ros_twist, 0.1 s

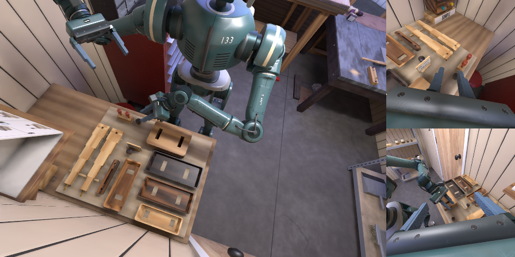R 321 -281 386, 41 76 -51, 91 -40 14, 110. L 366 -173 149, 34 -68 -65, -89 -45 0, 32. Base. Camera 682 63 828, -44 -2 -90, -30 95 12

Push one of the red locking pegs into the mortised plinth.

right_twist: {linear: {x: 0.000, y: 0.000, z: 0.000}, angular: {x: 0.00, y: 0.00, z: 0.00}}
right_gripper: {position: 0.110}
left_twist: {linear: {x: -0.059, y: -0.143, z: -0.063}, angular: {x: -0.03, y: -0.04, z: -0.38}}
left_gripper: {position: 0.032}
cmd_vel: {linear: {x: 0.000, y: 0.000}, angular: {z: 0.00}}
